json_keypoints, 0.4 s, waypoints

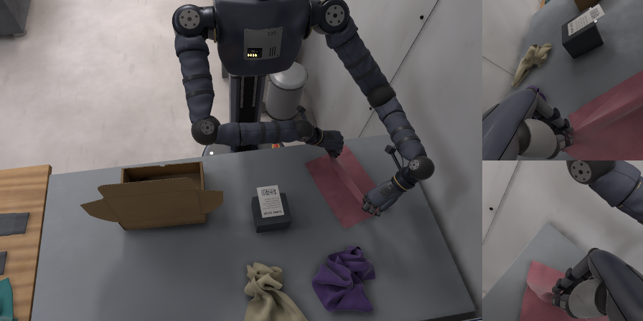R 361 240 97, -1 21 -98, -2 98 21, 0, tips 15 39 125, 21 52 126, 3 52 125, -13 47 122, -28 49 110. L 598 309 99, 0 0 -100, -35 94 0, 0, tips 14 -39 125, 21 -51 126, 3 -52 126, -13 -47 121, -28 -49 109. Base. Camera 987 -211 1196, -49 9 -87, 14 99 3
{"right": {"points": [362.2, 215.0, 214.1, 361.5, 230.3, 94.6, 361.0, 249.9, 98.8], "thumb": [14.6, 39.4, 125.3], "index": [20.9, 52.1, 126.2], "middle": [3.4, 52.2, 125.4], "ring": [-12.6, 47.2, 121.9], "little": [-27.8, 48.8, 109.5]}, "left": {"points": [597.4, 308.4, 219.3, 594.2, 318.1, 99.3, 601.2, 299.3, 99.2], "thumb": [14.0, -39.0, 125.1], "index": [21.4, -50.5, 125.7], "middle": [3.4, -51.9, 126.1], "ring": [-12.7, -46.7, 121.4], "little": [-27.9, -48.8, 109.0]}, "base": [0.0, 0.0, 0.000]}

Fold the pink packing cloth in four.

{"right": {"points": [371.1, 198.0, 184.1, 370.9, 199.3, 63.7, 370.4, 219.2, 65.6], "thumb": [19.8, 76.7, 105.9], "index": [18.6, 29.8, 115.4], "middle": [4.7, 42.0, 119.9], "ring": [-12.6, 47.1, 121.9]}, "left": {"points": [605.3, 284.0, 188.8, 603.7, 288.9, 68.5, 610.7, 270.1, 69.3], "thumb": [19.9, -74.9, 106.5], "index": [18.9, -30.0, 115.9], "middle": [4.7, -41.0, 120.1], "little": [-27.8, -48.8, 109.0]}}
